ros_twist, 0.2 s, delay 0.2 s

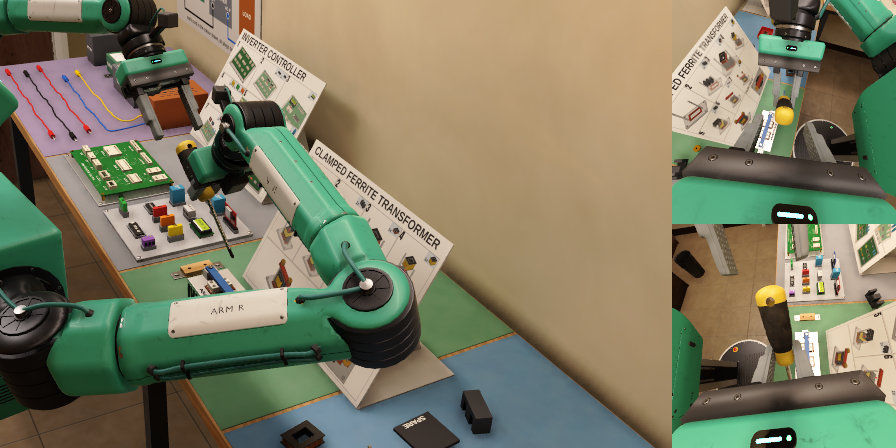R 438 -23 275, 0 65 -76, 100 -1 -1, 26. L 438 57 355, 0 -70 -71, -100 4 -4, 60. Camera -213 -1099 922, 57 66 -49, 77 -63 6

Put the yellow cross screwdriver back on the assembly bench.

right_twist: {linear: {x: 0.105, y: -0.147, z: 0.129}, angular: {x: -0.18, y: 0.03, z: -0.95}}
right_gripper: {position: 0.000}
left_twist: {linear: {x: -0.001, y: 0.002, z: 0.002}, angular: {x: 0.00, y: 0.00, z: 0.00}}
left_gripper: {position: 0.060}
